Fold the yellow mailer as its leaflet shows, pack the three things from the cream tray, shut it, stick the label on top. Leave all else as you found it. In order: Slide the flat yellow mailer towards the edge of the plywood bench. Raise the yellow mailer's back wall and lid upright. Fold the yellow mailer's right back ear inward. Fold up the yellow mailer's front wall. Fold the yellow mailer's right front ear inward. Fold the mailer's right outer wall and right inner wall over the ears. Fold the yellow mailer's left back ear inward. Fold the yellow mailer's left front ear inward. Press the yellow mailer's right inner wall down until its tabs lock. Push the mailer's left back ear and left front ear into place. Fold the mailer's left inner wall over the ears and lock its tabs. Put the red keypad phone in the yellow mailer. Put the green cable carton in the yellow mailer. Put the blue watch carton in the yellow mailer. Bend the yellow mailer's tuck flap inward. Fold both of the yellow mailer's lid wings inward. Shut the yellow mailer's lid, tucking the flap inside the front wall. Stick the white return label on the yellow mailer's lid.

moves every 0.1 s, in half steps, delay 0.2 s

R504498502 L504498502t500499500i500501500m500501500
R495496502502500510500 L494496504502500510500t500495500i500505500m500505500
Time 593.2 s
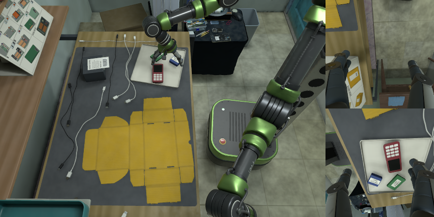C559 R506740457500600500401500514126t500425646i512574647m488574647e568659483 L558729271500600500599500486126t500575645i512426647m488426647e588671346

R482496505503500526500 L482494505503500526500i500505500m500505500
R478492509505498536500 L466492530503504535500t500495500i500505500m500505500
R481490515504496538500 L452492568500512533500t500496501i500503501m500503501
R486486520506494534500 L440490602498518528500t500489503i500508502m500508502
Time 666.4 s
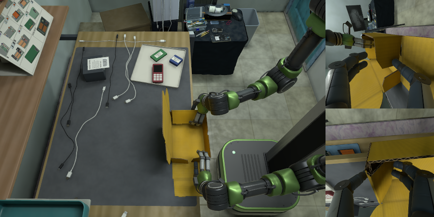C559 R536763391465594496502497400041t500476644i512537644m488533646e631720415 L538754334494537593473589463061t500540645i512462647m488462646e630720307

L492476487485524537500m500498500
L489476492487522534500
L485478496487522534500
L480478501487522534500
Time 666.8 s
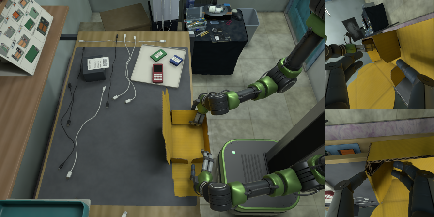C559 R536763391465594496502497400041t500476644i512537644m488533646e631720415 L538750331499544590450578462076t500547645i512454647m488454646e630720307

L479480505487524536500
L477482508487524536500
L477482510487524534500
L475484510487522534500
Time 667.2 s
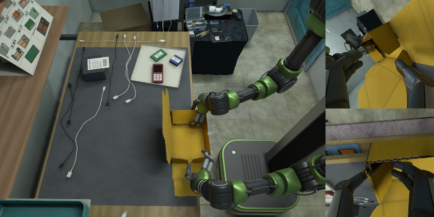C559 R536763391465594496502497400041t500476644i512537644m488533646e631720415 L535747330501550587430562465076t500547645i512454646m488454646e630720307

L475486512487522534500
L478492515487522534500
L483500519487524536500
L489510522487524536500
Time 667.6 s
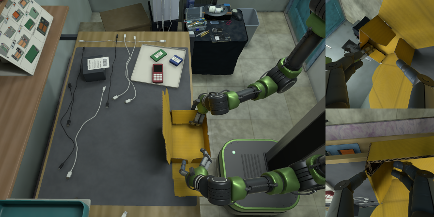C559 R536763391465594496502497400041t500476644i512537644m488533646e631720415 L531744331502557582414543472076t500547645i512454646m488454646e628720307

L495518519487524536500
L498524514487522534500
L498526510487520532500
L497520507491514524500
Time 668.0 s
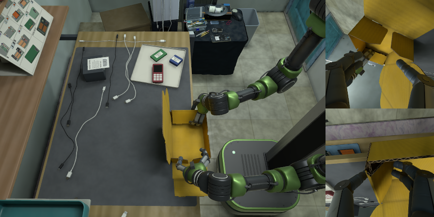C559 R536763391465594496502497400041t500476644i512537644m488533646e631720415 L530746334500563577404522482076t500547645i512454646m488454646e630720307

hold
hold
hold
hold
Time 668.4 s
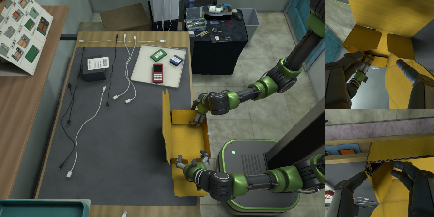C559 R536763391465594496502497400041t500476644i512537644m488533646e631720415 L530749335498567575401508489076t500547645i512454646m488454646e633721308

R497522509498504498500 L496502499500502498500
R499516504490504502500t500498500i500493502m500493500 L495506495
R498510500484504502500t500495501i500494502m500496500 L495510495
R497502496481502505500t500492501i500496502m500499500 L498514498
R497496494479502505500t500492501m500501500
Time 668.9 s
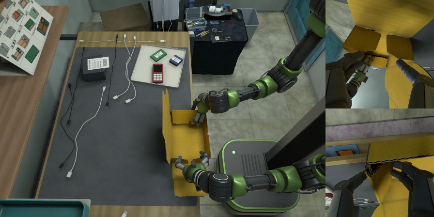C559 R536763390464593492501492400041t500475644i512535645m488532646e632720415 L529749334499567575401509490076t500547645i512454646m488454646e632721308

R499492492479502505500t500495501m500501501
R499492494i500496501
Lt500502500
Ri500496501 Lt500503501
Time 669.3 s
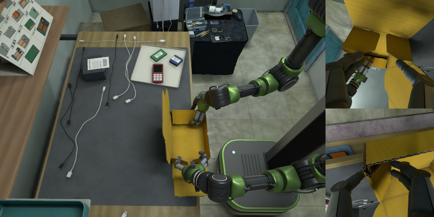C559 R535762389462590481501479402048t500468645i512534646m488532647e635721417 L529750334498567575401509490075t500546645i512454646m488454646e631721308

R500498500498500500500
Ri500497500
hold
Lt500503500
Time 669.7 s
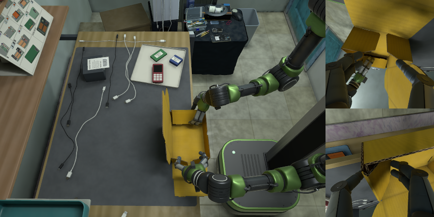C559 R535761389461590479501478403048t500467646i512532648m488532647e635721417 L529750334498567575401508490075t500546646i512454646m488454646e632721308

Ri500498499 Li500499501
hold
R505498503 Lt500504500
Ri500498499
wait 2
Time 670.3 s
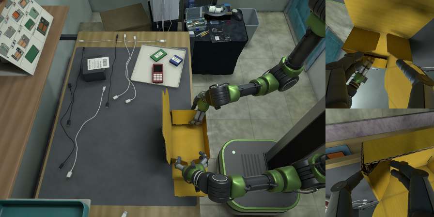C559 R535761389461590479501477403048t500467646i512532647m488532647e635721417 L529750334498567575401508490075t500547646i512455647m488454646e632721308

Lt500503500i500499500m500501500
L502510502t500492500i500508500m500510500
R502500502 L504512501499498496500t500496500i500503500m500504501
L504514501t500484498i500512499m500512499
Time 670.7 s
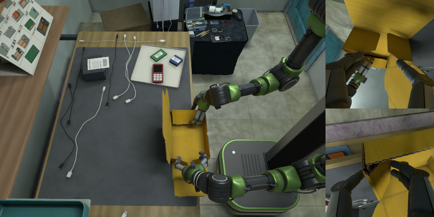C559 R536761389461590479501477403048t500467646i512532647m488532647e635721417 L529750334498567575401509490076t500547646i512455647m488454646e632721308

L504512501499498496500t500475495i500520497m500520497
L504512501499498496500t500472493i500522496m500523496
L502510502t500505502i500500501m500498501
L502512502500498498500t500515504i500494502
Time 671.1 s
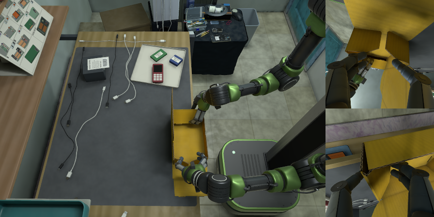C559 R536761389461590479501477403047t500467646i512531646m488532647e636721417 L529751334499567575401510489049t500532644i512465646m488467646e632721308

Ri500499500 L502510502500498498500t500517504i500487503
L504512501t500508501i500487503
L502498502500500502500t500504500i500487502
L502498502500502502500t500503500i500486502
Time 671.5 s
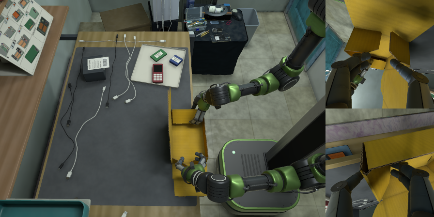C559 R536761389461590479501477403047t500467646i512531646m488532647e636721417 L528752334499567575401512488047t500534646i512472645m488467647e631720308

Li500486502
L504502501t500502500
Ri500500501 Li500491501
Lt500501500
